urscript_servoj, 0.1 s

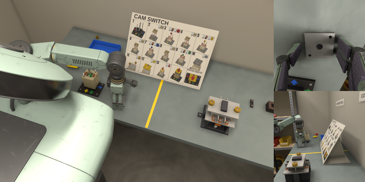R joints -63 103 80 141 74 86 -1, 520 -52 27, 0 0 -100, -98 -22 0, 72. Torso joints 579. Base. Camera -18 -299 885, 57 17 -80, 32 -95 2
servoj([-1.0965, 1.8057, 1.3893, 2.4592, 1.2832, 1.5013, -0.0243])
rq_move(103)
set_torso([0.579])
set_base([0.000, 0.000, 0.0000])

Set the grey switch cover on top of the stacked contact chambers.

servoj([-1.0944, 1.8012, 1.4057, 2.4636, 1.2997, 1.4941, -0.0283])
set_base([0.000, 0.000, 0.0001])
